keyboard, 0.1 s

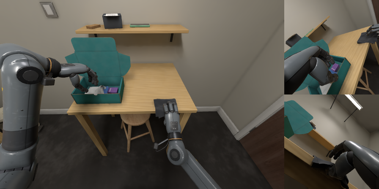R 131 458 380, 0 34 94, -1 -94 34, 34, tips 18 27 122, 26 75 124, 6 81 124, -16 81 121. L -230 287 375, 12 98 18, -55 21 -81, 31, tips 17 -23 123, 26 -71 125, 6 -71 125, -15 -71 121. Base. Head 0 42. Camera 1254, 0 67 74, 100 0 0

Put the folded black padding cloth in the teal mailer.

R> r2 s1 z14 thumb 0 3 0 index 0 -3 0 middle 0 -1 0 ring 0 -2 0 L> x1
